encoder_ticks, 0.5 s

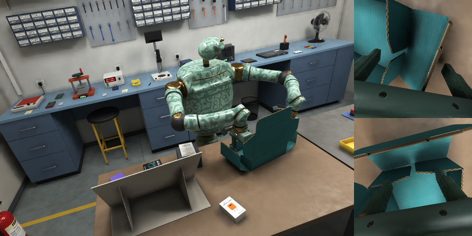R joints 87 27 -79 90 120 -118 12, 520 -122 83, 1 0 -100, -100 2 -1, 77. L joints 86 45 -86 92 123 -81 66, 523 164 55, 0 -42 -91, 1 91 -42, 110. Torso joints 315. Base. Camera 1214 -733 785, -82 34 -47, 45 88 -14
3040,2359,1152,3073,3413,703,2186,77,3028,2559,1074,3091,3448,1122,2794,110,315,0,0,2048

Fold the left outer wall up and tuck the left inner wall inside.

3033,2358,1152,3069,3406,707,2180,77,3004,2551,1136,3087,3514,1171,2747,110,315,0,0,2048
